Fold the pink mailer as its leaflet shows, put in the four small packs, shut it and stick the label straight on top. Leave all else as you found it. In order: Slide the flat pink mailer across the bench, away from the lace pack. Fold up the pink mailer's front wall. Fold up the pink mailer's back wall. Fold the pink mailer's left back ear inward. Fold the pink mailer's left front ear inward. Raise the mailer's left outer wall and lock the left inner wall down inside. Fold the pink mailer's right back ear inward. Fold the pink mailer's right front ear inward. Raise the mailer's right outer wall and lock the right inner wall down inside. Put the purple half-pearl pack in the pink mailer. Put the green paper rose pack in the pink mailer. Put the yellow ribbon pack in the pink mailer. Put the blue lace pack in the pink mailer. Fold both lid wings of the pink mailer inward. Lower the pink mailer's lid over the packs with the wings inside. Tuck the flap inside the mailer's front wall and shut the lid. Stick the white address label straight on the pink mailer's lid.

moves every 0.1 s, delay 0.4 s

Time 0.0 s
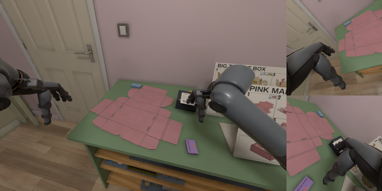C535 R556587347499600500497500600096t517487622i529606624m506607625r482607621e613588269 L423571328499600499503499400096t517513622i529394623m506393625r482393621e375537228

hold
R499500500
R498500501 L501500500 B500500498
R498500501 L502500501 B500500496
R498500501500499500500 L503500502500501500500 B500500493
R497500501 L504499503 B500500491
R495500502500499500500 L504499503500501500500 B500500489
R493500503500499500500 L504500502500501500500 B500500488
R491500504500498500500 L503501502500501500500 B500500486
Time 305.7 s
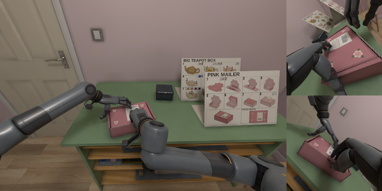C535 R489606344485591540471458586013t517532623i525562625m506561625r486562621e589599288 L461619373513599502411513457096t516536607i532372607m506366605r479369604e393574284

Li500499500
R499508499504501501500 L495514498i500499499
R499519494510503503500 L496513498495501505500m500524511
R498524493513503504500 L496511499m500525511
R498522498514502504500 L497510498495501506500i500499499m500524510
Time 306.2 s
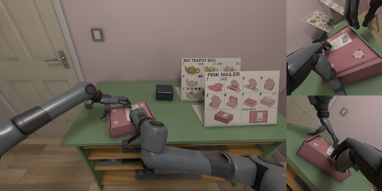C535 R489607345485591540471458586013t517532623i525562625m506561625r486562621e589599288 L461618373513599503411513456096t516536607i532372608m506368606r479369604e393574284

R499520502513500504500e505509486 L497510498495501506500
R499520503512500504500e504507488 L497511499495501505500m500520508
R499516503509500503500 L500511492
R499513504 L503511482m500517507
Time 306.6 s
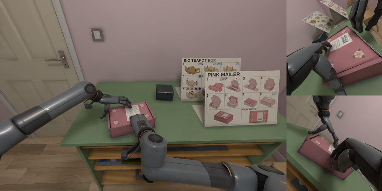C535 R489613343484584551476446581013t517532623i525562625m506561625r486562621e590604282 L461618373514599502411513457096t516536607i532371607m506370608r479369604e394574284

L506512474m500515506
Rm500503501 L508512471495502504500m500513506
Rm500504501 L509512471m500512505
L509512471m500510505
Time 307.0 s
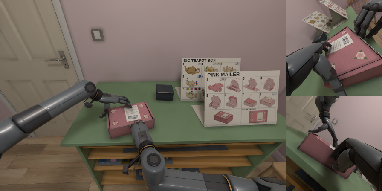C535 R489620344480572566480431569013t517532623i525562625m506560624r486562621e591608276 L461617372512599502410512458096t516536607i532370606m506374610r479369604e393574284

Rm500505502 L509511471m500509504
L509510471m500508504
Rm500506502 L507510475m500507504e495494495
Rm500506502 L506510480m500506504
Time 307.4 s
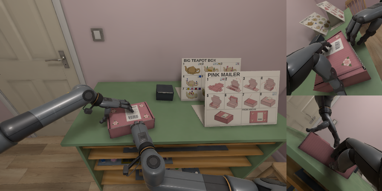C535 R489620344479572567480430569012t517532623i525562625m506559624r486562621e592608276 L465617362512599502410512458096t516536607i532370606m506375610r479369604e388573279

Rm500506502 L503507487m500506504
Rm500506502 L501503493m500505503
Rm500507502 L500495498
R500500503m500506502 L498487500m500505502
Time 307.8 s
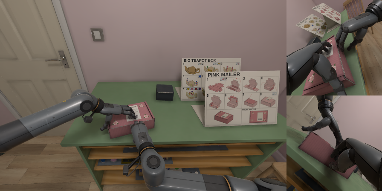C535 R489620344479572567480430569012t517532623i525562625m506560624r486562621e592608276 L469617351512599501410511458096t516536606i532370606m506374610r479369604e384571273

R502491497496500499500 L492480500499501502500m500501501
R504479488491500497500m500497499 L484477497m500494497
R504471487487500496500e501489511 L473475495m500492496
R504469492486500496500m500496499e497486517 L462475494m500494496
